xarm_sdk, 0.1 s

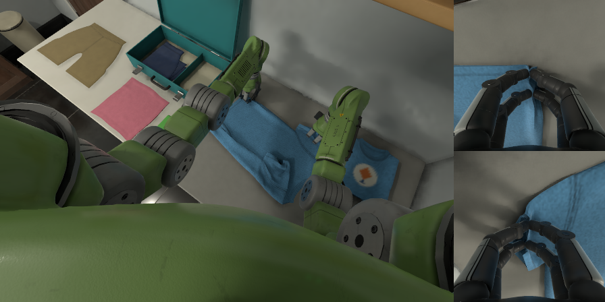R 488 -289 795, 0 0 -100, -80 60 -1, 0, tips 18 -5 146, 18 5 145, -18 0 144, -18 -15 145. L 630 22 797, 0 0 -100, 80 -60 0, 0, tips 18 7 147, 18 -8 146, -18 -2 145, -18 14 144. Base. Camera 86 10 1513, 34 7 -94, 20 -98 0
right.set_servo_cartesian([487.6, -288.8, 795.4, -179.7, -0.1, -127.0])
right.set_gripper_position(0)
right.move_thumb(18.1, -4.8, 145.9)
right.move_index(18.4, 4.6, 145.4)
right.move_middle(-18.4, -0.4, 144.3)
right.move_ring(-18.4, -15.0, 144.9)
left.set_servo_cartesian([629.7, 21.7, 796.6, 179.8, -0.2, 53.1])
left.set_gripper_position(0)
left.move_thumb(18.0, 7.3, 146.9)
left.move_index(18.4, -7.6, 146.3)
left.move_middle(-18.4, -2.1, 144.7)
left.move_ring(-18.4, 13.7, 144.4)
base.move(0.0, 0.0, 0.0)

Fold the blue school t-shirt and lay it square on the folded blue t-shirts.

right.set_servo_cartesian([486.3, -288.4, 799.4, -179.8, -0.1, -127.0])
right.move_thumb(18.2, 19.3, 130.8)
right.move_index(18.4, -28.6, 122.5)
right.move_middle(-18.4, -30.2, 122.3)
right.move_ring(-18.4, 16.9, 127.4)
left.set_servo_cartesian([628.8, 21.6, 795.6, 179.9, 0.0, 53.0])
left.move_thumb(18.1, -19.6, 131.2)
left.move_index(18.4, 28.1, 122.7)
left.move_middle(-18.4, 28.8, 123.1)
left.move_ring(-18.4, -17.4, 127.8)
base.move(0.0, -0.1, 0.0)
